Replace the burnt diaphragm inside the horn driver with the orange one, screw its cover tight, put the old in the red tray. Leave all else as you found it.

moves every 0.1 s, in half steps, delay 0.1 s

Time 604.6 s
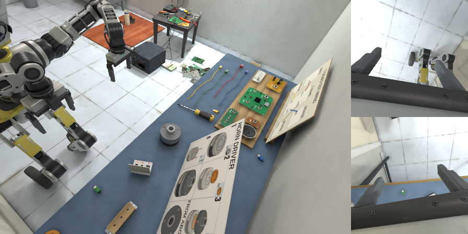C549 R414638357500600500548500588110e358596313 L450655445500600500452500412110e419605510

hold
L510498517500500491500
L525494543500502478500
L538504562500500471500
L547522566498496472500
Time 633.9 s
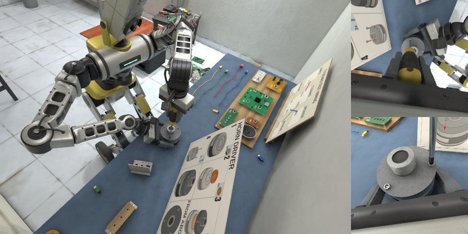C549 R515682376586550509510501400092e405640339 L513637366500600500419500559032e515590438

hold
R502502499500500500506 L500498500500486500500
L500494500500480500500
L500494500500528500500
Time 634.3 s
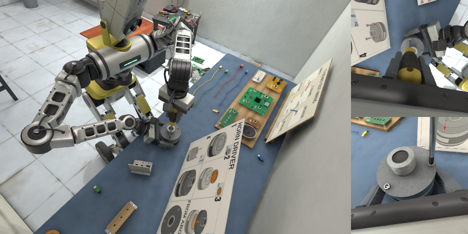C549 R515682376586550509510501400092e405640339 L513637366500600500414500552032e514590438

L499496498500586500500
L501500497500616500500
L499500498498620501500
L499498498498620501500
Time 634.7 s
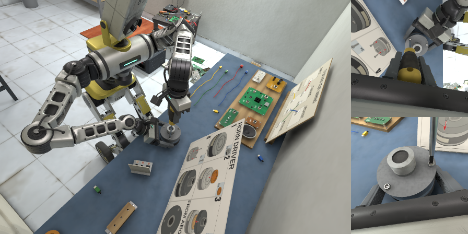C549 R515682376586550509510501400092e405640339 L512636366500600500462500593032e516591437

L499500498500620500500
L499500498500620500500
L498500501500620500500
L498500501498620501500
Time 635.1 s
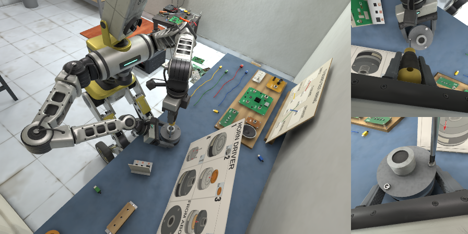C549 R515682376586550509510501400092e405640339 L512636366500600500558500581032e519594436

L498502501498620501500
L498500501500620500500
L498500501500620500500
L498500501500620500500
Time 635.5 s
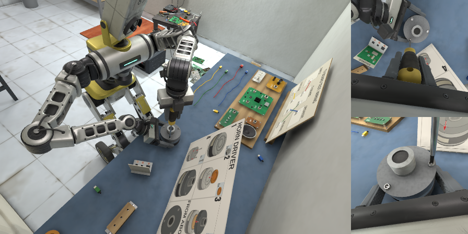C549 R515682376586550509510501400092e405640339 L511636366500600500600500506032e521597436

L501500502500620500500
L502500504500620500500
L501500502498620501500e508502503
L501500502498620501500
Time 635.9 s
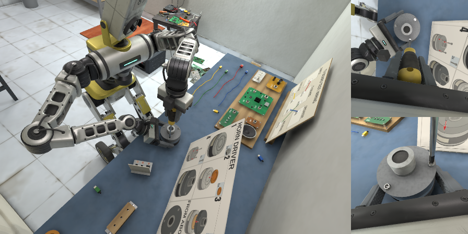C549 R515682376586550509510501400092e405640339 L512636366500600500567500426032e523598436

L501500502500622500500
L503500501500622500500
L503500501500620500500
L503500501500620500500
